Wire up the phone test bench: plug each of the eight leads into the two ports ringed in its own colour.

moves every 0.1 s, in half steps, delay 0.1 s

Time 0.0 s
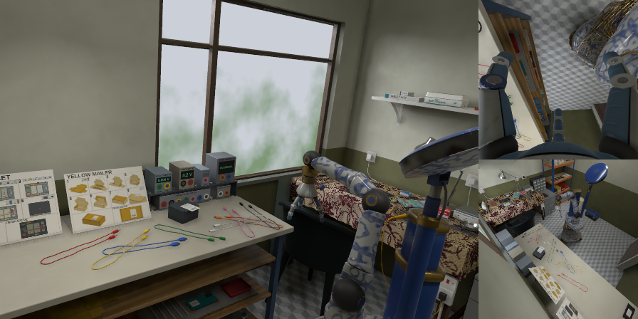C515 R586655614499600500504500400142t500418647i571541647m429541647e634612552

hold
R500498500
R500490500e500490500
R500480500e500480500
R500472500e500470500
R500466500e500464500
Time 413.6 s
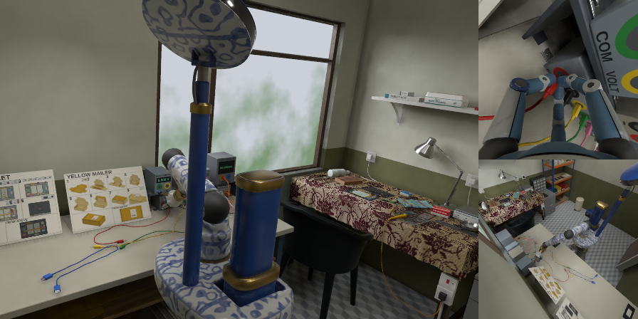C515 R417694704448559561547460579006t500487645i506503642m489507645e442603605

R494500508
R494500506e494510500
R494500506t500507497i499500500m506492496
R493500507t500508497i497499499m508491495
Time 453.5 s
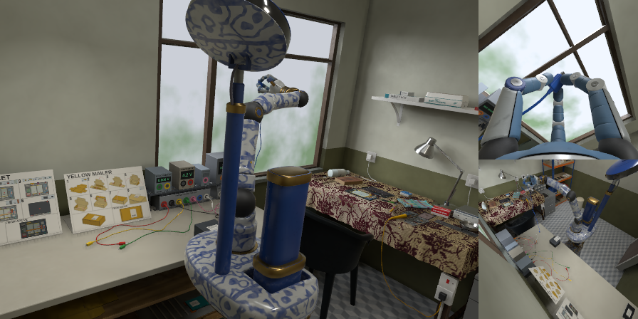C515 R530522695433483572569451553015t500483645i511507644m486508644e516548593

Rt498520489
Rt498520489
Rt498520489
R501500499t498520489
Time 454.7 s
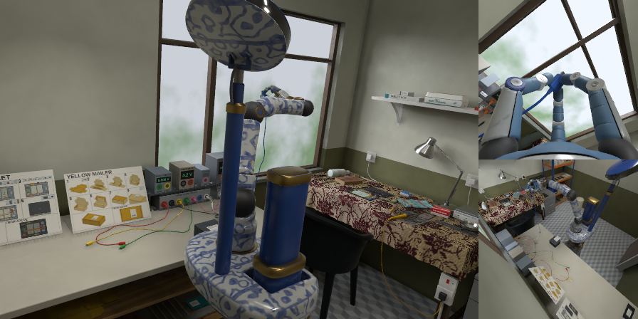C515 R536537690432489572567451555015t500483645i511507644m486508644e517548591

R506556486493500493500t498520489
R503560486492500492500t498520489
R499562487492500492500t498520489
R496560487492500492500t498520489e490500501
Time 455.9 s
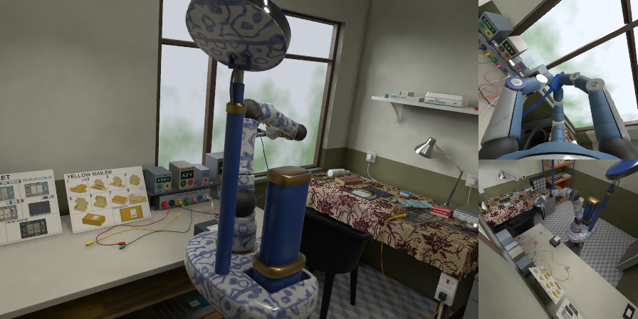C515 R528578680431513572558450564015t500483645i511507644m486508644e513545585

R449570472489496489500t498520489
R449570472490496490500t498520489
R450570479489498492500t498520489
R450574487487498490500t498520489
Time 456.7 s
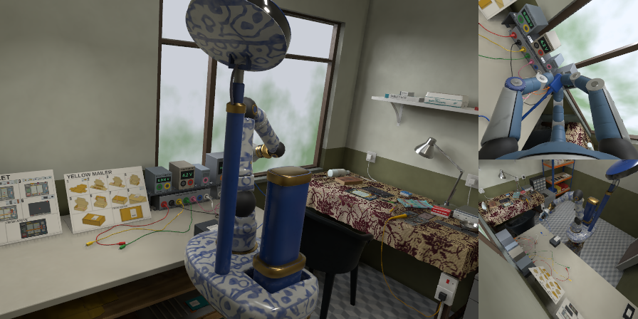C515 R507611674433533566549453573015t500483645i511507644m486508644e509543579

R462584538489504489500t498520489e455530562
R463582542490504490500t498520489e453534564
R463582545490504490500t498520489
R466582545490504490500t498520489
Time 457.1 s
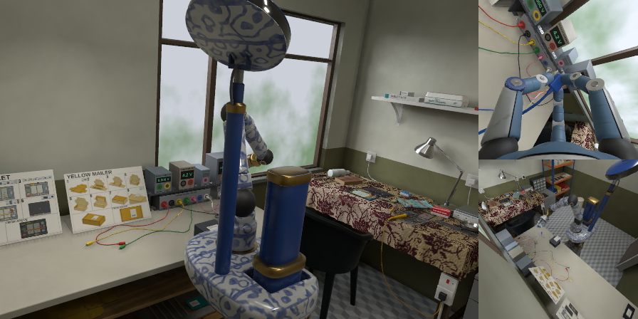C515 R498629682437543564547455576015t500483645i511507644m486508644e499549592

R466580545490504490500t498520489
R465580547492504492500t498520489i497496498
R466578548492504492500t498520489e458554551
R469578551492504492500t498520489e458556548
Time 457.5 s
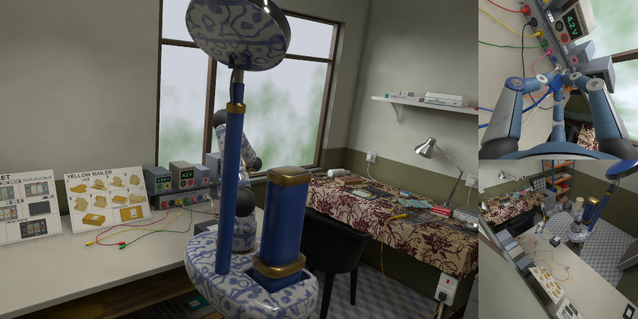C515 R491647692441552562546458578015t500483645i511507644m486508644e491559605

R468578552492504492500t498520489e465560547
R470576555490506493500t498520489e470560544
R472576557490506493500t498520489e475564542
R472576559490506493500t498520489e479566541
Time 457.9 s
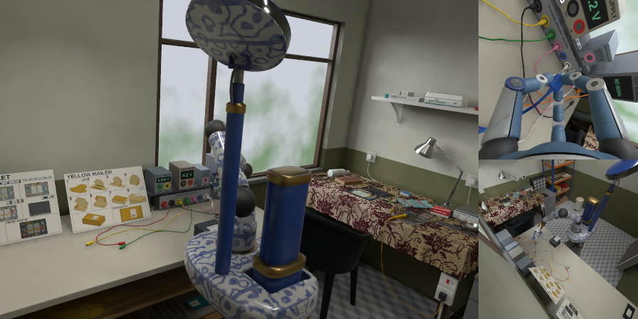C515 R484665704446560560546461580015t500483645i511506644m486508644e483572615

R473574561490506493500t498520489e483568540
R473574561492504494500t498520489e487572538
R473574561492504494500t498520489e492574537
R473570561492506494500t498520489e494576534
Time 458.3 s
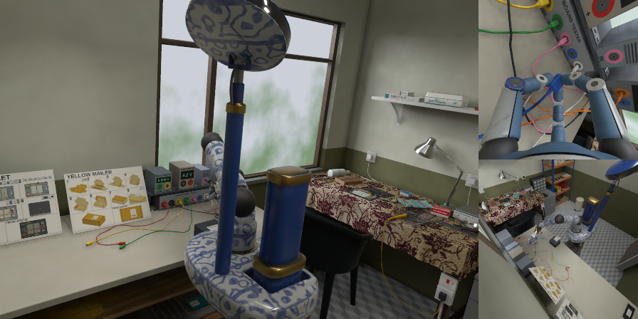C515 R478682716451567556546465582015t500483645i511506644m486508644e479587624

R472554557493504496500t498520489
R472538548497502497500t498520489
R472524545t498520489
R470516544500502500500t498520489
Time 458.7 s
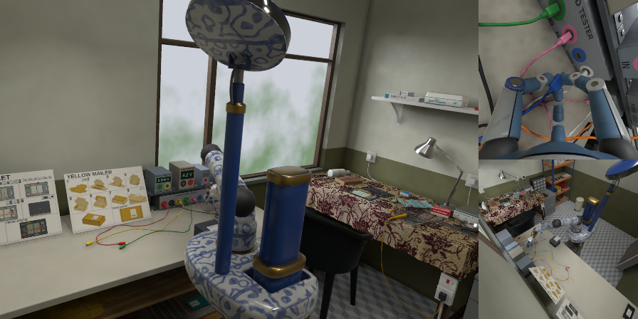C515 R473692726454571554546468583015t500483645i511506644m486508644e479601630

R473510538t498520489
R477506531t500518491i481489486m522487486
R487502518
hold
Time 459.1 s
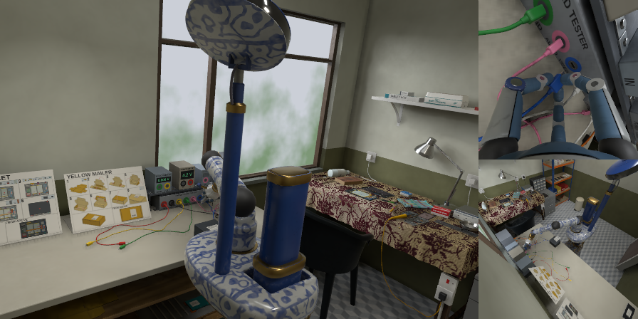C515 R467696735454571554547468582015t500483645i511506644m486509644e480609633

hold
hold
hold
hold
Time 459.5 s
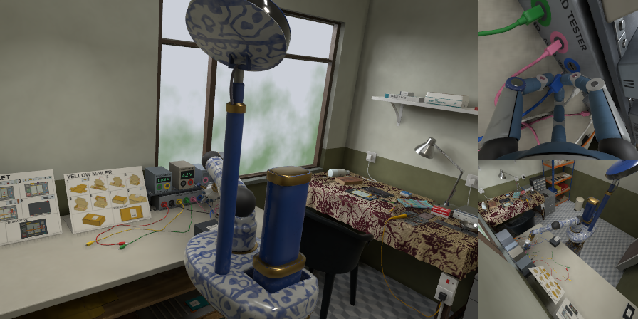C515 R467696735454571554547468582015t500483645i511507644m487510644e480610633

hold
hold
hold
hold
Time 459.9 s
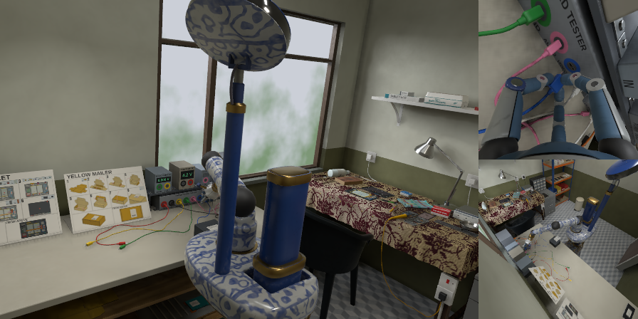C515 R467695735454571554547468582015t500483645i511507644m487510644e480610633

R494500506
R490498510500502503500
R490498513500502506500
R492496511
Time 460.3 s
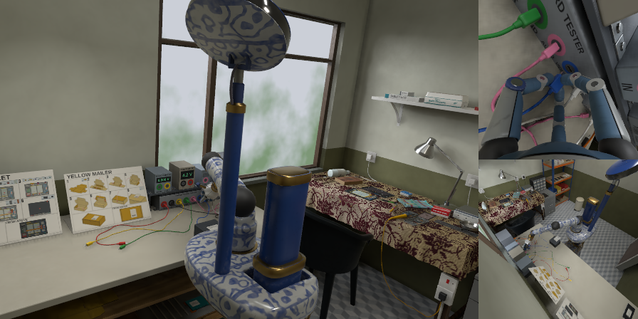C515 R466695736454571554548468582015t500483645i511507644m487510644e480611633

R494498506500500503500
hold
R500500500
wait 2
R497500503499502501500
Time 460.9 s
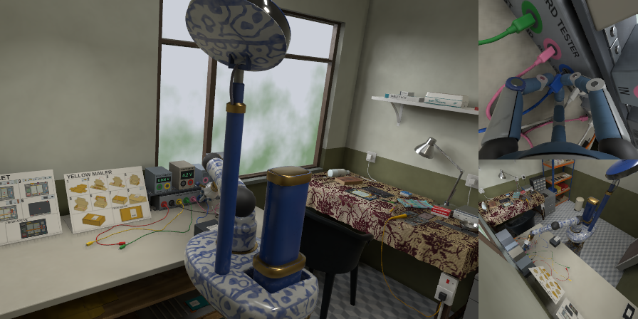C515 R464695738453569554549469582015t500483645i511507644m487510644e481612634

R494500506
R496500507
R496498507499500499500
R496498507
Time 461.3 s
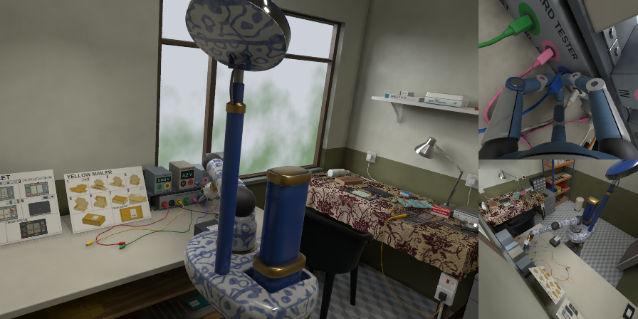C515 R463695739453570554550470582015t500483645i511507644m487510644e482613634

R494498506
hold
R494500506
hold
hold
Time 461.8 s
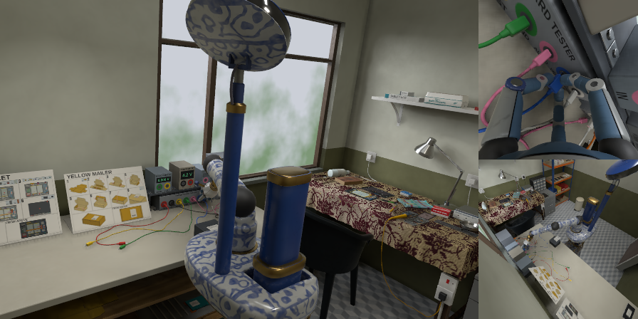C515 R463695739453570554550471582014t500483645i510506644m486509644e482614634

R494500506500498500500t500521489i480488484m525485483
R493500507500496500500t500522488i478488483m526484482
R493500510500496500500i478487482m527484481
R493500510500496500500t500523488
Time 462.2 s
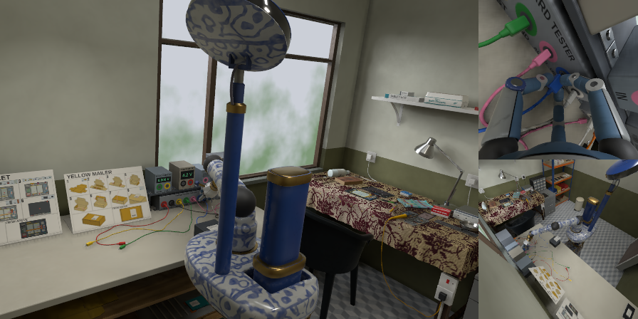C515 R463695739453570553549470582014t500483645i510506644m486509644e482614634

R492502508
Ri486493488m519480483
R497498500500502500500t500521488i487494490m514481487
R497500500500506500500
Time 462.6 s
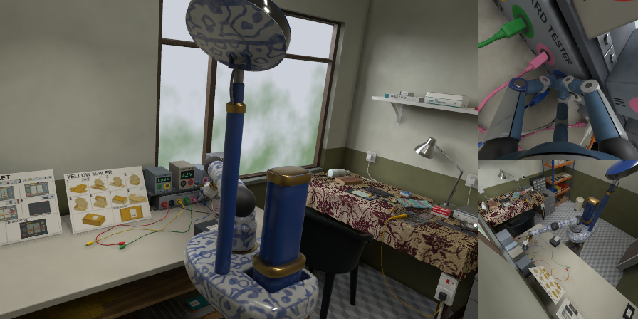C515 R462695741452570553547470583000t500488643i500499637m499510639e483616635

R496500499500510500500m514482487
Rt500519489i487493490m515482486
hold
hold
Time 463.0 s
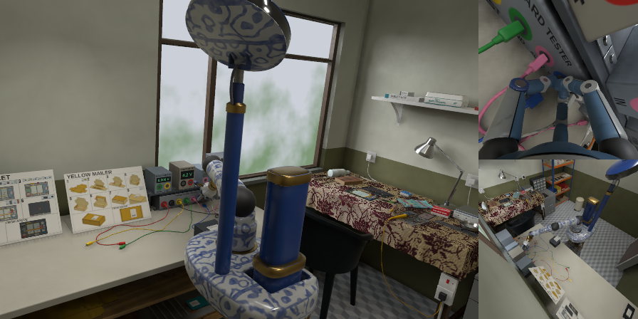C515 R461695741454570555551470580000t500489643i500499638m499510641e481615634

Rt500520489i487493489m515481485
Rt500514493i493496495m509485491
Rt500508496i500499500m502489497
Rt500502499i507503504m494493501
Rt500499501i511505506m490496504
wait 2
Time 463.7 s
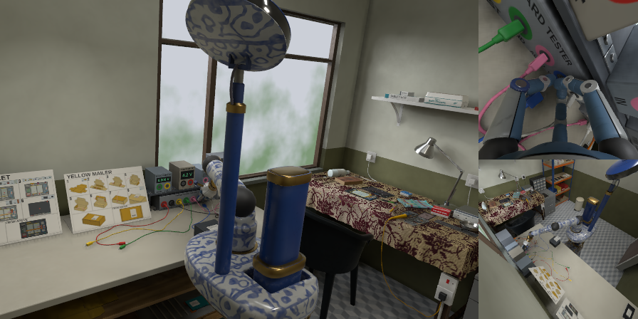C515 R462695741454570555551470580001t500487645i501500640m493509644e481615634

Rt500507497i502500501m507495496
Rt500516491i491494493m519489487
Rt500522486i484490485m525485479
Rt500515491i491494492m516490488
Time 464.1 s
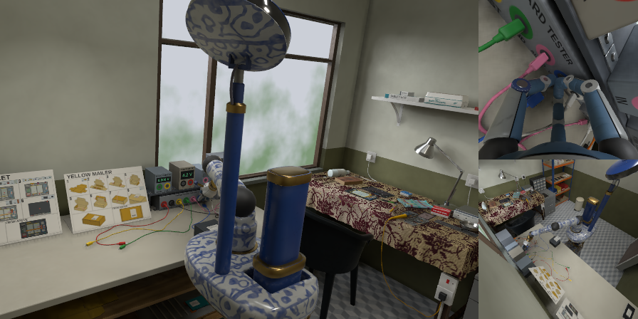C515 R462695741454570555551470580000t500489645i502500640m492505644e481615634

Rt500507496i498498498m508495495
Rt500501500i506502503m499500500
Rt500498501i510504505m496502502
Ri510504504
hold
Rt500501499i508503503m501499499
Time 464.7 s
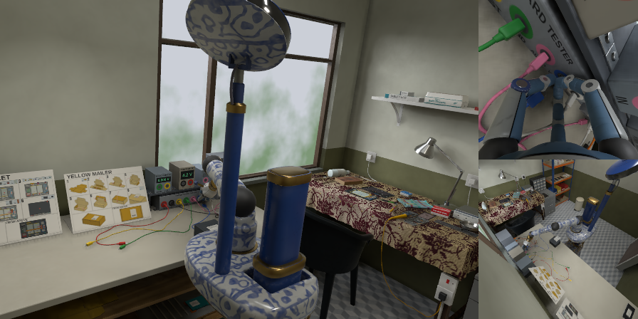C515 R462695740454570555551470580003t500487646i503500640m489506645e481615634

Rt500511494i497496497m513492492
Rt500519488i487491489m523486482
Ri489491490m520488485
Rt500510494i496495496m512494492
Rt500503498i503500501m503499498
Rt500497501i510504505m496503502
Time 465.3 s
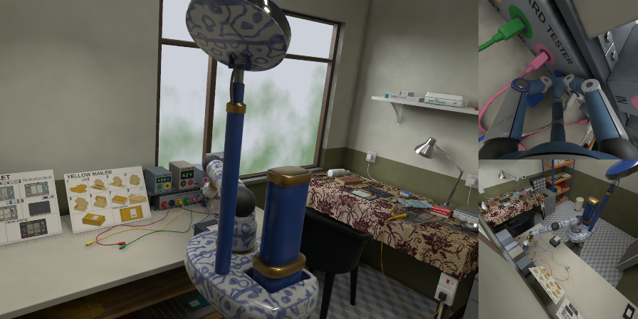C515 R462695741454570555552470580000t500490644i503499639m493502642e481615634

Ri511503505m496503502
hold
hold
Rt500508496i501498499m510495494
Rt500517490i491492491m521488485
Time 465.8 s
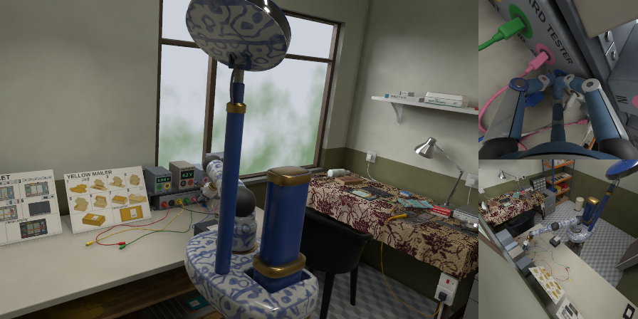C515 R462695741454570555552470580004t500486645i504499640m489505645e481615634

Rt500521487i486489486m524486481
Rt500513493i493493494m515492490
Rt500506497i500497499m506497496
Rt500499500i508502503m498502501
Rt500497502i511503505m495503503
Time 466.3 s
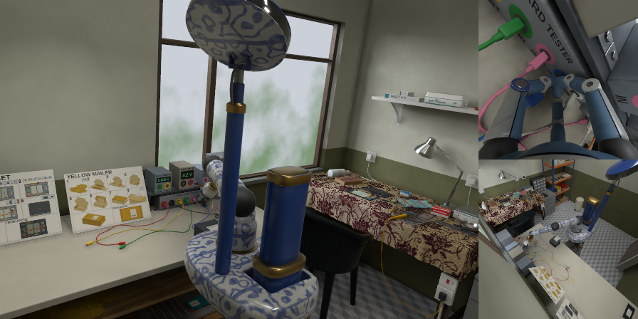C515 R462695741454570555552470580000t500489644i504499639m494502642e481615634

Rt500498501
Ri511503505
Rt500507496i503498500m508496495
Rt500516490i492493492m519489486
Rt500520487i486490487m524487481
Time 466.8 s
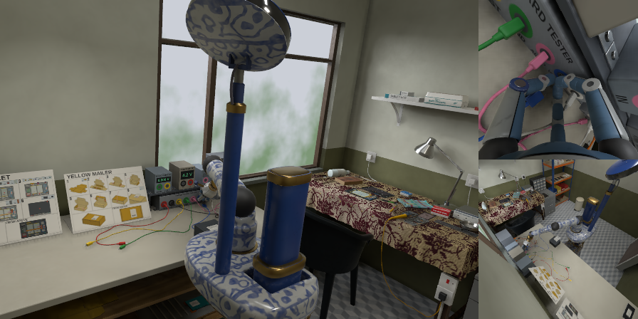C515 R462695741454570555552470580003t500487645i505499639m491504644e481615634

Rt500513493i494494494m514493490
Rt500505498i501498500m505498497
Rt500499501i509502504m497502502
Rt500497501i511503505m494503503
Rt500498501
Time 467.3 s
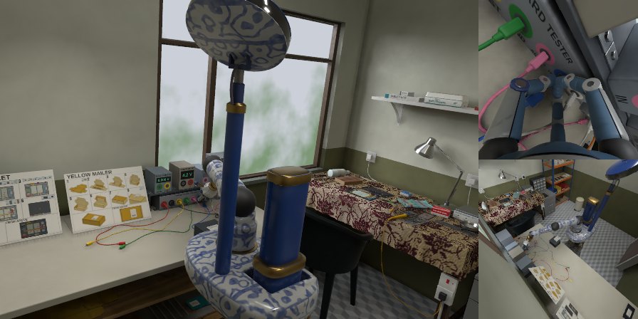C515 R462695741454570555552470580001t500488645i505499639m492503643e481615634

Rm498502501
Rt500507497i503499501m508496496
Rt500517491i492494493m520490486
Rt500521487i486490488m524487481
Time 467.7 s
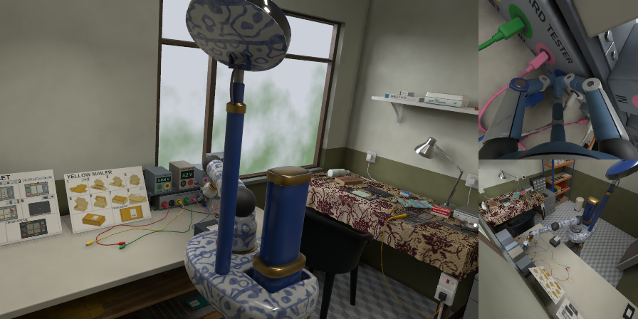C515 R462695741454570555552470580000t500488645i504499639m493503643e481615634

Rt500513492i493494494m514493490
Rt500505497i500498500m505497497
Rt500498501i508502504m497502502
Rt500497501i511503505m495503503
Rt500498501
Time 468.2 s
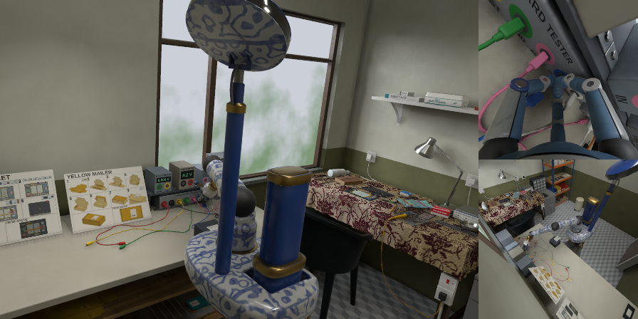C515 R462695741454570555552470580001t500487645i505499639m492503643e481615634

hold
Rt500507496i503499500m508496495
Rt500517491i491493493m519490486
Rt500522486i485489486m525486479
R499496496t500515490i490492490m517490485
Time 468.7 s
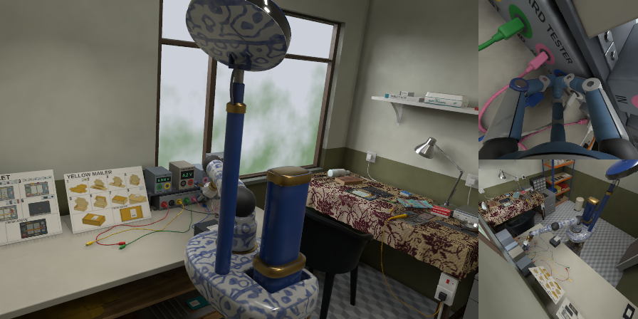C515 R462695741454570555552470580000t500489644i504499639m494502642e481615634

R506494489t500498498i506501501m500500498
R514494477500502500500t500480502i524511506m480511504
R518492470501504499500t500476504i529513508m474515506
R518490465501508496500i522513506m478513505
